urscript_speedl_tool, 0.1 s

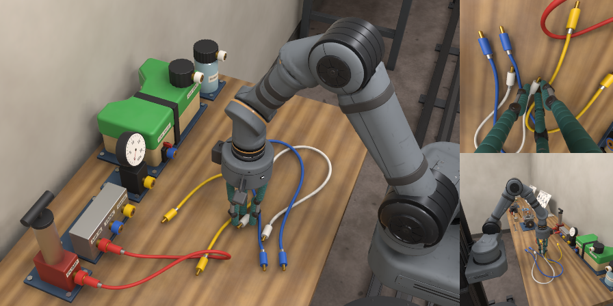R 40 973 775, -1 100 0, -84 -1 -54, 27. Base. Camera 989, 1 71 70, 100 -1 0

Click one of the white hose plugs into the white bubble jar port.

speedl(in_tool([0.003, 0.014, -0.030, 0.00, 0.00, 0.00]), a=5)
rq_move(238)
set_base([0.000, 0.000, 0.00])
